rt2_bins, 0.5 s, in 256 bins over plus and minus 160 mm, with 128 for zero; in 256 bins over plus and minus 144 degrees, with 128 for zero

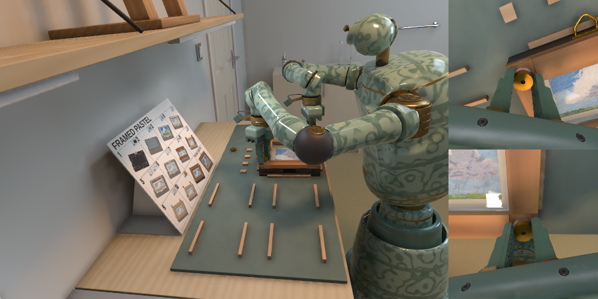R 358 -15 68, 1 2 -100, 22 -98 -2, 23. L 516 182 69, -2 0 -100, -55 -83 1, 24. Base. Camera 414 1149 531, 22 -89 -40, -98 -19 -10

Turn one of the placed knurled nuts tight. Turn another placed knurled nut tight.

0 128 128 128 128 129 95 226 128 128 128 128 128 127 226 128 128 128
